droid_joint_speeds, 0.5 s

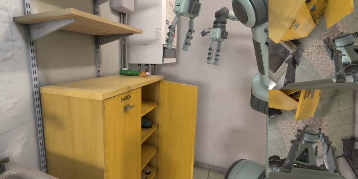R joints 153 22 -115 87 -33 92 -126, 448 -37 1143, 5 11 -99, 2 -99 -11, 49. L joints 12 134 31 97 137 -105 17, 368 333 1208, 26 3 -96, -16 -99 -7, 67. Torso joints 268. Camera -132 886 1163, 81 -56 -17, -57 -82 0

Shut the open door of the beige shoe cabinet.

[-0.29, 0.07, -0.13, 0.31, -0.22, -0.76, -0.02, 1.00, 0.35, -0.34, -0.09, 0.52, -0.43, 0.42, -0.16, 0.56, -0.001]
